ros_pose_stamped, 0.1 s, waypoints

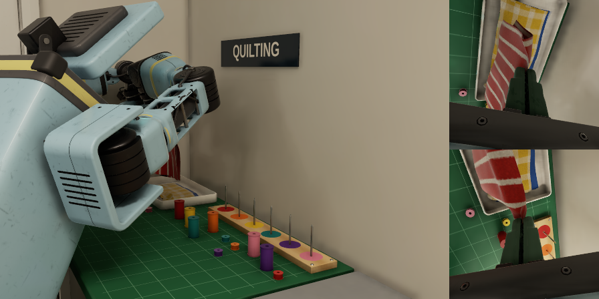R 615 0 210, 29 -19 -94, 79 -50 35, 2. L 699 135 209, 29 -18 -94, 79 -51 34, 2. Base. Camera -548 -795 418, 87 46 -17, 46 -89 0
right_pose: {position: {x: 0.6145, y: -0.0004, z: 0.2099}, orientation: {x: 0.862, y: 0.474, z: 0.083, w: 0.158}}
right_gripper: {position: 0.0018}
left_pose: {position: {x: 0.6994, y: 0.1345, z: 0.2087}, orientation: {x: 0.865, y: 0.472, z: 0.083, w: 0.151}}
left_gripper: {position: 0.0018}
base: {forward: 0.0000, left: 0.0000, turn_left: 0.000}

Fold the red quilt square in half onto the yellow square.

right_pose: {position: {x: 0.6124, y: -0.0002, z: 0.2114}, orientation: {x: 0.863, y: 0.474, z: 0.081, w: 0.154}}
right_gripper: {position: 0.0000}
left_pose: {position: {x: 0.6974, y: 0.1353, z: 0.2097}, orientation: {x: 0.865, y: 0.472, z: 0.085, w: 0.152}}
left_gripper: {position: 0.0000}
base: {forward: 0.0318, left: -0.0029, turn_left: -0.027}
